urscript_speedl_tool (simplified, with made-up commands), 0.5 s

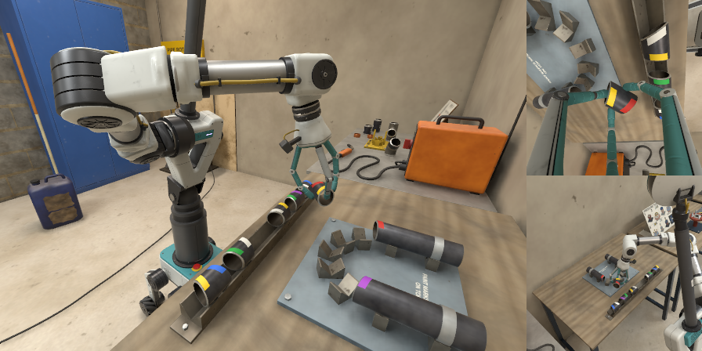R 161 278 541, 30 95 6, -16 -1 99, 38, tips 0 -17 196, 29 9 199, -28 9 198. Camera 392, 1 39 92, 100 -2 0

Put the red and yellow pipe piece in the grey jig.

speedl(in_tool([-0.090, -0.043, 0.012, 0.22, 0.48, 1.68]), a=5)
rq_move(222)
set_thumb([0.000, 0.000, 0.000])
set_index([0.000, 0.000, 0.000])
set_middle([0.000, 0.000, 0.000])
